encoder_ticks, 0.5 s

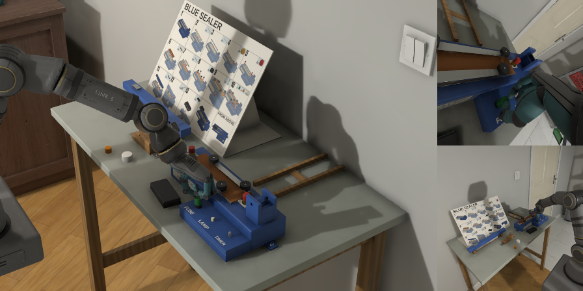R joints 21 21 -6 99 -33 32 58, 492 -264 57, 0 0 -100, 51 -86 0, 3, tips 14 27 91, 16 48 92, 5 36 62. Torso joints 418. Base. Camera -154 -1374 1018, 45 71 -54, 84 -54 0
2284,2284,1976,3180,1668,2417,2703,3,14,27,91,16,48,92,5,36,62,418,0,0,2048

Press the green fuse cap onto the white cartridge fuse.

2276,2303,1967,3187,1654,2396,2725,0,14,33,91,16,43,92,5,37,62,418,0,0,2048
